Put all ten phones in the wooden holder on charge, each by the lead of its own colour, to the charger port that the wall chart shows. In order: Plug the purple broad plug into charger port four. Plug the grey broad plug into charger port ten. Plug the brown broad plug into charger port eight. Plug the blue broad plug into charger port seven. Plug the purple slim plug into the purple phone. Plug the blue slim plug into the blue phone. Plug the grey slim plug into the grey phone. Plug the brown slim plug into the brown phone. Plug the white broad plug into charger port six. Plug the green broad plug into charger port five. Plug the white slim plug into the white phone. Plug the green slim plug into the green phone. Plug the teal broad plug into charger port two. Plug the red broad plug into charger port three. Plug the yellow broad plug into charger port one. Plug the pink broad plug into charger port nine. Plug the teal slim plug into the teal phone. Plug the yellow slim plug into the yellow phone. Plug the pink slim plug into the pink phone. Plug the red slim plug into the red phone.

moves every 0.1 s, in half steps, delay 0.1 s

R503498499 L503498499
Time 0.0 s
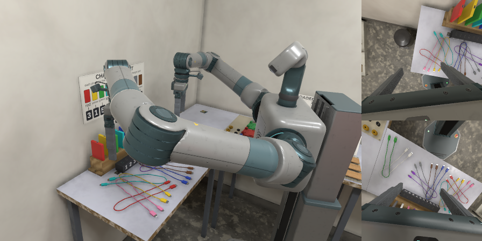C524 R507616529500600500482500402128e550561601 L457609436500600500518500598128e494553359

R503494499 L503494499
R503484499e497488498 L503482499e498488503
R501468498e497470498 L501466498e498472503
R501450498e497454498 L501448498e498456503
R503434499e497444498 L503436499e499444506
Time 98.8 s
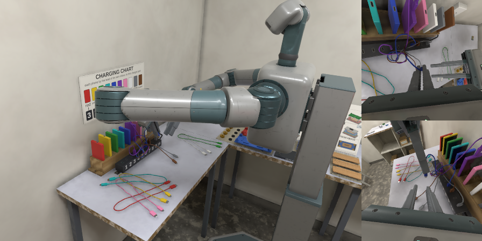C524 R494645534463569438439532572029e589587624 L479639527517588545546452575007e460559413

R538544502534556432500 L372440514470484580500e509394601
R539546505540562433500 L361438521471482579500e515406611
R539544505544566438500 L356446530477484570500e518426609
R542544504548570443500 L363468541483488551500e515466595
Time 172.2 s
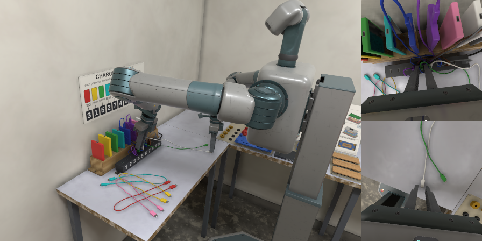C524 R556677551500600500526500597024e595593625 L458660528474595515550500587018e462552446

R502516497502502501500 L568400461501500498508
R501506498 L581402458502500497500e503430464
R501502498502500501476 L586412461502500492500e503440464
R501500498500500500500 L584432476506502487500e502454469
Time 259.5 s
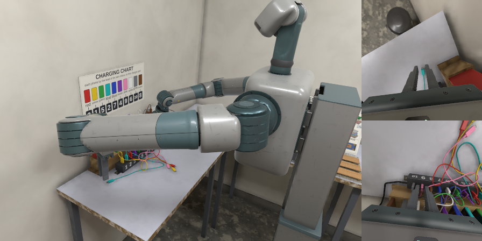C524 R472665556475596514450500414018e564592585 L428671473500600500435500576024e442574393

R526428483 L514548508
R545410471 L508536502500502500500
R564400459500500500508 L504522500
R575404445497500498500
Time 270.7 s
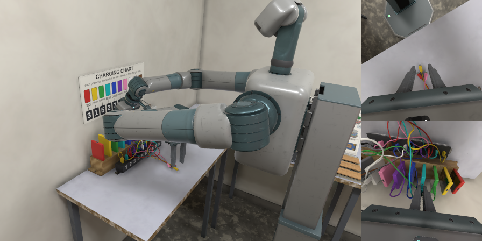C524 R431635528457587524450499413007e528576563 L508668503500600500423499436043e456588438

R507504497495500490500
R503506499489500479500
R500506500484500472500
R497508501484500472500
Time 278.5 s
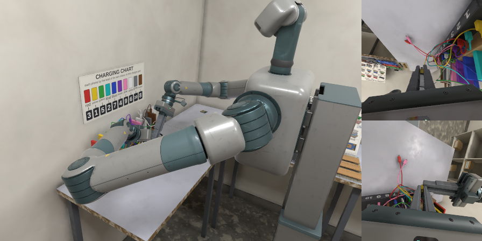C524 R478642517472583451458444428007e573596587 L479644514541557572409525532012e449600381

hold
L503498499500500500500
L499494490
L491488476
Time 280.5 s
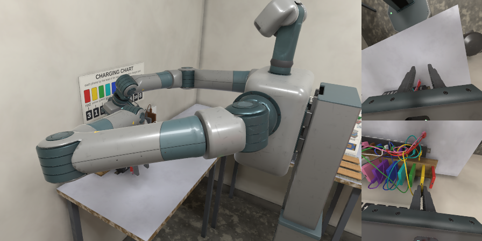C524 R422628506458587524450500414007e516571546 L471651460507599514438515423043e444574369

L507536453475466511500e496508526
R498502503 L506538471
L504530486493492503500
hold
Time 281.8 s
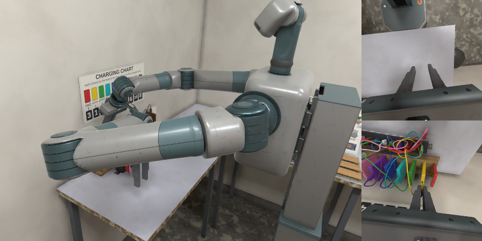C524 R420629508457587525450500413007e515572545 L471658452500600501454501411043e443576373

hold
hold
hold
R500508500
R499518502
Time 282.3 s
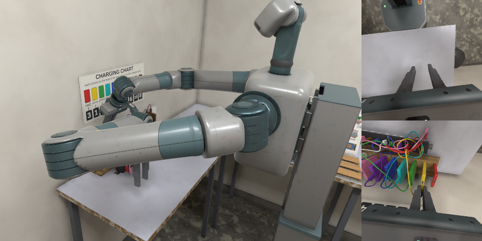C524 R420629508457587525450500413007e515572545 L471658453500600501454501411043e443577374

R499522502
R500518500
R504510500499500502500
hold
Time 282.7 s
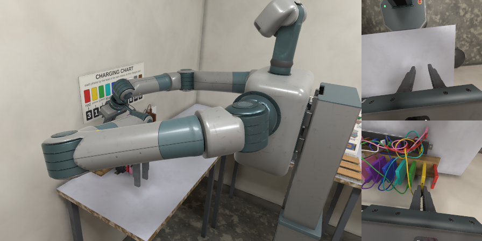C524 R419632508457587525450500413007e515574545 L471658453500600501454501411043e443577374

R507500500
R507502497498500499500
R508502495498500496500
R507502497495500490500 L503498499
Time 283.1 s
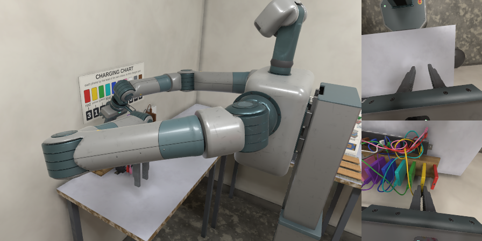C524 R420633508456586525450500413007e515574545 L471658453500600501454501411043e443577374

R504504500489500479500
R501504503484500472500
R499506502483500474500
R499508502487500478500
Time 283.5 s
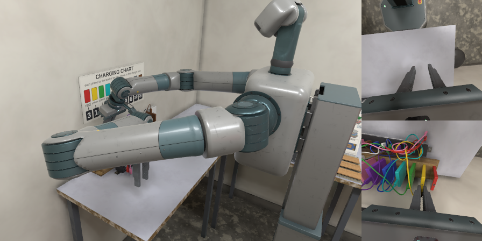C524 R419633508466592520450500414007e513572542 L472658453500600501454501411043e443577374

hold
hold
R503506502
hold
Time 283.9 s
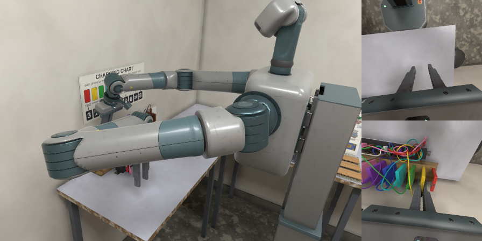C524 R419633509472594517450500414007e512572540 L472658453500600501454501411043e443577374

hold
R504506500498500499500
hold
R503512499
R502520501
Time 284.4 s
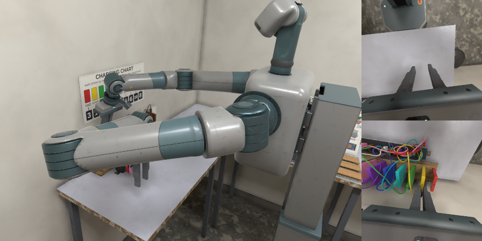C524 R419633509472595516450500413007e512572540 L472658453500600501454501411043e443577374

R502524501
R503528502
hold
hold
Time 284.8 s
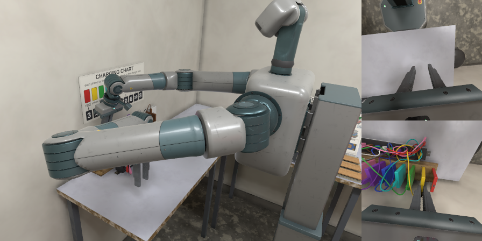C524 R419634508472595516450500413007e512572539 L472658453500600501454501411043e443577374

R503512502
R503504502
R503502502
hold
hold
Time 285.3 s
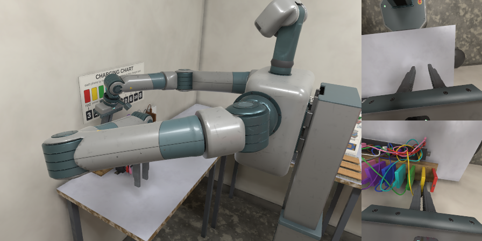C524 R419634509472595516450500413007e512572539 L471658453500600501454501411043e443577374

hold
R503502502500500500511 L502498501500500500487
hold
hold
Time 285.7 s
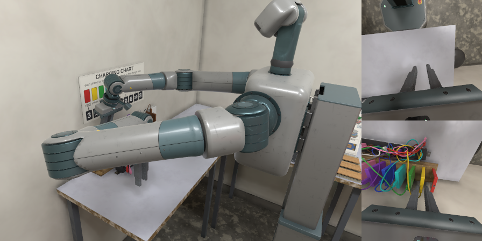C524 R419635509473595516450500413018e512572540 L471658453500600501454501411030e443577374

hold
R505490499 L504498500
R508480498
R516462493
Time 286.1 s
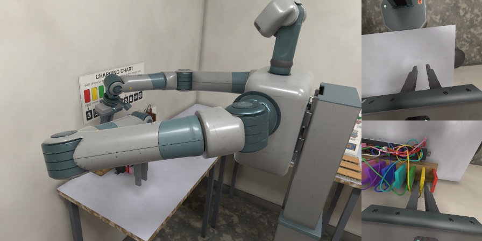C524 R419635509473595516450500413018e512572540 L471658453500600501454501411030e443576374

R526444488
R546434478500500500508
R572434466
R601446465e524490545 L499498509500502500500
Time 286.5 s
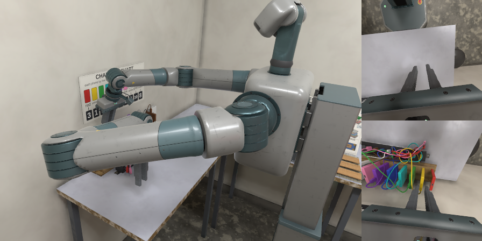C524 R423626506472595516450500414026e513569542 L471658453500600501454501411030e443577374

R624462476 L492500525500506500500
R640476505 L477504554499516502500
R649488536 L463510589499524502500
R652494561 L447514620499534502500
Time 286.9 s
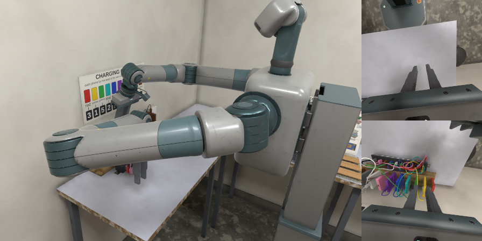C524 R441620503471594516450500413026e518567551 L469659457500600501450501413030e443577377

R652498573 L439516641500538500500
R637498571 L436520641500538500513e506504630
R613498556 L440524634500536500500
R581498540 L450530610501528503500
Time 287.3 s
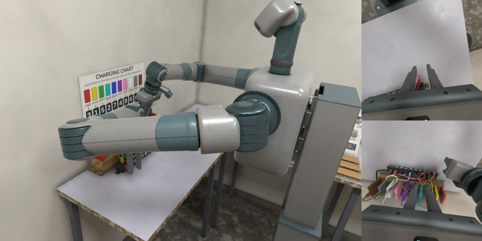C524 R463620514471594516450499413026e532568568 L460662478501600499434500425043e442578394

R548500522 L464534579501520503500
R524500510 L477532547
L488524521
L496512507502502501500
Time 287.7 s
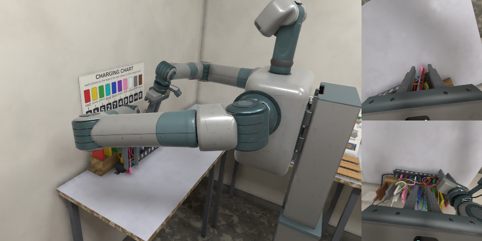C524 R471620518472595516450499413026e539568575 L454667491500600499426500433043e444580409

hold
hold
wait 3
R499498497 L501500498
L499500497
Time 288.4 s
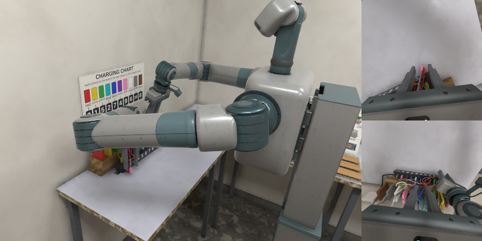C524 R471620518473595516450500413026e539568575 L453668492500600499426500433043e445581410

hold
L499498497
hold
hold
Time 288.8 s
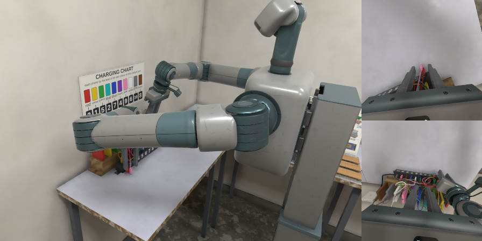C524 R471620518473595516450500413026e539568575 L453668491500600499426500433043e445581409

hold
L509492493
R502500497500500500496 L515486486
R501502494 L513472466
R501510487497500498500 L506458443
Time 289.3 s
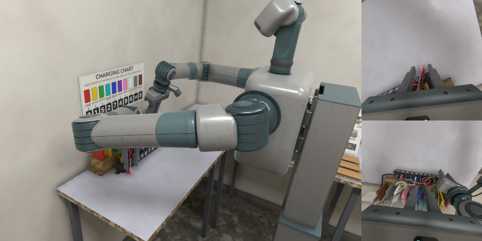C524 R471620518473595516450500413022e539568575 L454667490500600499426500433043e444580409

R495532469494504494500 L483444415
R490556447487506490500 L460434392
R485586421483510485500e458570449 L440428378
R480606402478512482500 L431424370e493446368
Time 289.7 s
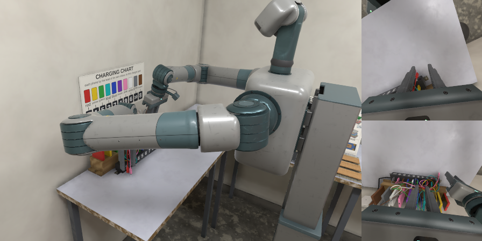C524 R470626513476596512448498415022e537571572 L451659477500600500426500433043e442576397

R478620389475514480500 L430426372e501450370
R479624387474514477500 L434428376e508454379
R479622396476514478500 L445440397e510460401
R477618409478514482500 L460454422e510472429
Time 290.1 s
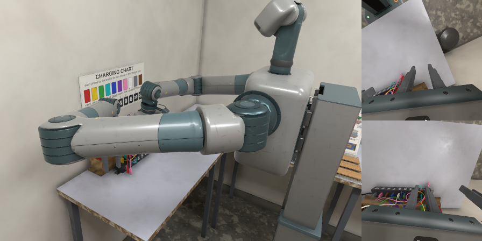C524 R466644496489599501441494419022e529584562 L440647457500600500426500433043e442568376

R473610440484510488500 L476470455
R471600471488506493500
R472584497 L497492493
R475568511
